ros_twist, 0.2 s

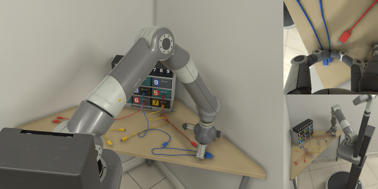R 461 -416 3, 0 -5 -100, 95 -30 1, 0, tips 0 -13 157, 30 121 160, 0 7 160, -30 119 162. Base. Camera -419 -239 955, 80 10 -59, 12 -99 -1

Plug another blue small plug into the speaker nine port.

twist: {linear: {x: 0.001, y: 0.000, z: 0.013}, angular: {x: 0.00, y: 0.00, z: 0.00}}
gripper: {position: 0.000}
thumb: {thumb_x: 0.000, thumb_y: 0.000, thumb_z: 0.000}
index: {index_x: 0.000, index_y: -0.018, index_z: 0.013}
middle: {middle_x: 0.000, middle_y: 0.000, middle_z: 0.000}
ring: {ring_x: 0.000, ring_y: -0.024, ring_z: 0.018}
cmd_vel: {linear: {x: 0.000, y: 0.000}, angular: {z: 0.00}}
